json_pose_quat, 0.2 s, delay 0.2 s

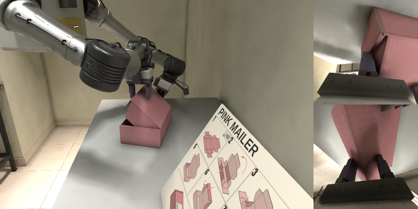R 365 10 164, 1 0 -100, 100 -2 1, 54. L 405 137 93, -41 -16 -90, 5 -99 15, 0. Base. Camera 616 -825 483, -20 90 -38, 98 22 0
{"right": {"position": [0.365, 0.010, 0.164], "rotation": [0.006, 0.715, 0.699, 0.003], "gripper": 0.054}, "left": {"position": [0.405, 0.137, 0.093], "rotation": [0.080, 0.974, 0.007, -0.212], "gripper": 0.000}, "base": [0.000, 0.000, 0.000]}

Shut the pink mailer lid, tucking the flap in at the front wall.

{"right": {"position": [0.366, 0.010, 0.153], "rotation": [0.101, 0.707, 0.692, 0.100], "gripper": 0.042}, "left": {"position": [0.401, 0.136, 0.085], "rotation": [0.077, 0.973, 0.007, -0.216]}}
